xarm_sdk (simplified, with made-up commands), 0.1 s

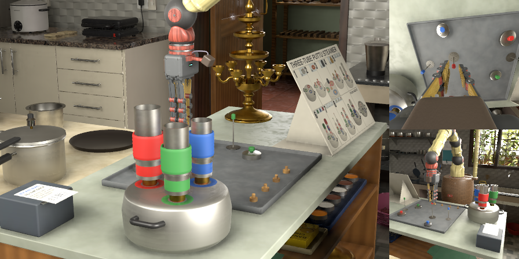R 728 123 148, -1 0 -100, 1 -100 0, 26. Base. Camera -153 1505 571, 50 -82 -26, -85 -52 -1
arm.set_servo_cartesian([727.6, 122.8, 147.9, 179.9, 0.3, 0.8])
arm.set_gripper_position(166)
base.move(0.0, 0.0, 0.0)

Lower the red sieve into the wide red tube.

arm.set_servo_cartesian([728.8, 123.0, 135.1, 179.9, 0.4, 0.8])
